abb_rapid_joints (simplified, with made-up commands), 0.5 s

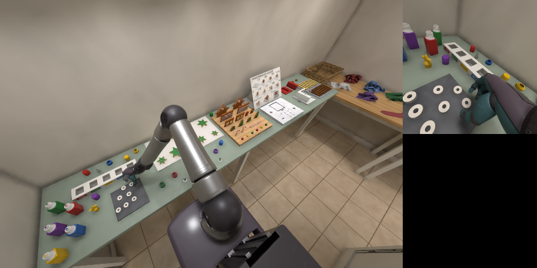R joints 3 73 31 93 -30 -10 7, 528 291 44, -19 32 -93, 86 51 0, 30, tips 15 16 124, 15 78 125, 6 43 74, -10 41 65, -22 39 60. Torso joints 847. Base. Camera 9 112 890, 55 -36 -76, -55 -84 0
MoveAbsJ [3.5,73.1,30.8,93.1,-30.0,-10.4,7.0], v10, fine, tool0;
g_MoveTo 29.6;
Set_thumb [15.1,15.9,124.4];
Set_index [14.8,77.7,125.5];
Set_middle [6.4,43.4,74.1];
Set_ring [-9.9,40.7,65.4];
Set_little [-21.5,39.1,59.7];
Set_torso [847.2];
Set_base [0.0,0.0,0.0];

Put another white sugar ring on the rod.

MoveAbsJ [3.4,76.0,30.5,91.0,-31.2,-10.8,6.1], v40, fine, tool0;
g_MoveTo 23.0;
Set_thumb [15.1,20.7,123.9];
Set_index [15.0,69.8,125.0];
Set_middle [6.4,43.3,73.8];
Set_ring [-9.9,40.7,65.0];
Set_little [-20.9,39.2,59.1];
